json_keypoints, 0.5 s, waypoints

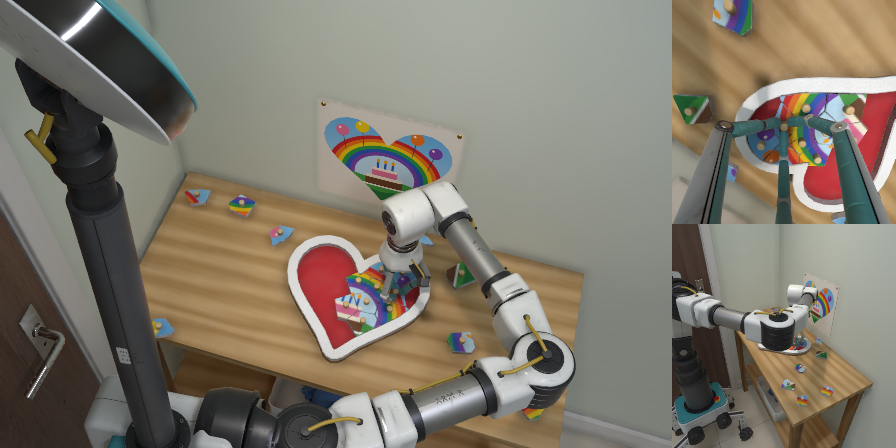R 527 -300 34, 4 -2 -100, -15 99 -2, 11, tips 0 -12 199, 10 6 199, -11 6 199. Base. Camera -310 -299 1472, 56 9 -82, 19 -98 2
{"arm": {"points": [522.8, -297.8, 154.1, 529.5, -315.4, 34.6, 524.9, -284.4, 33.8], "thumb": [0.0, -11.6, 198.7], "index": [10.3, 5.7, 198.8], "middle": [-11.3, 6.3, 199.0]}, "base": [0.0, 0.0, 0.000]}

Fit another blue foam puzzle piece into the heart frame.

{"arm": {"points": [522.4, -298.2, 158.6, 530.0, -321.7, 39.1, 523.6, -278.8, 38.2], "thumb": [0.0, -18.8, 199.2], "index": [16.3, 9.3, 199.3], "middle": [-16.5, 9.7, 199.6]}, "base": [0.0, -0.1, 0.000]}
